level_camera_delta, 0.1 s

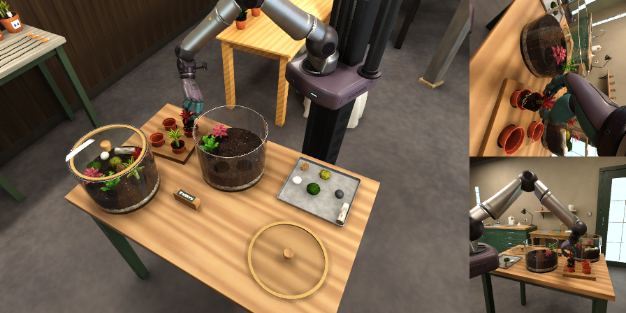R -218 799 930, -43 86 -27, 66 9 -75, 30, tips 15 25 124, 24 69 125, 6 70 125, -10 41 60, -21 40 54. Base. Camera 930, -3 75 66, 100 4 0

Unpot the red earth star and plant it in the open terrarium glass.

R500486499500500500496t500503500i500499500m500498500r500500500l500500500 B500500500
